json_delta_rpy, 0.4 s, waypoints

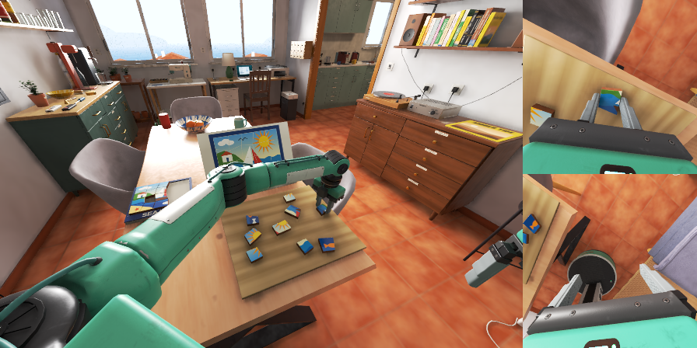R 425 -287 252, 0 0 -100, 0 -100 0, 110. L 731 32 31, -1 0 -100, -49 -87 0, 39. Base. Camera 135 35 579, 74 34 -58, 41 -91 0

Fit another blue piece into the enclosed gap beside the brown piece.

{"right": {"position": {"x": 0.0, "y": 0.1, "z": 0.0}, "rotation": {"roll": -0.1, "pitch": -0.1, "yaw": 0.0}}, "left": {"position": {"x": 0.6, "y": 0.0, "z": 8.3}, "rotation": {"roll": 0.0, "pitch": -0.1, "yaw": 0.0}, "grip": 0.22}}
